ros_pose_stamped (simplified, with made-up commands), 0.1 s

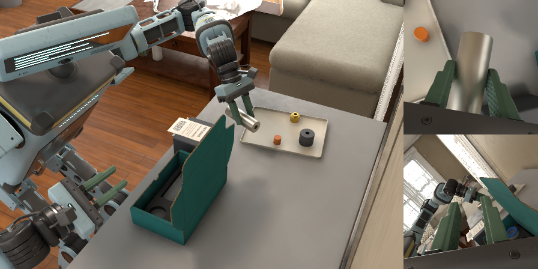R 504 -239 310, 29 95 9, 85 -22 -48, 26. L 571 281 122, 46 -19 -87, -39 -92 -1, 38. Base. Camera 957 -694 949, -37 67 -65, 88 47 -2
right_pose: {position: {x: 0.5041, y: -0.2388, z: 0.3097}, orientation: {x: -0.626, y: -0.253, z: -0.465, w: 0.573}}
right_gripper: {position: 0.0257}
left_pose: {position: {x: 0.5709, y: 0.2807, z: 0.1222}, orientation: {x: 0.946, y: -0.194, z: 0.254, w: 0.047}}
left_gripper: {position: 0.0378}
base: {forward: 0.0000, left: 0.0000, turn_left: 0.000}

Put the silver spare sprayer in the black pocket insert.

right_pose: {position: {x: 0.5042, y: -0.2389, z: 0.3095}, orientation: {x: -0.626, y: -0.252, z: -0.465, w: 0.573}}
left_pose: {position: {x: 0.5475, y: 0.2360, z: 0.1232}, orientation: {x: 0.923, y: -0.287, z: 0.246, w: 0.076}}
left_gripper: {position: 0.0309}
base: {forward: -0.0001, left: 0.0002, turn_left: 0.000}
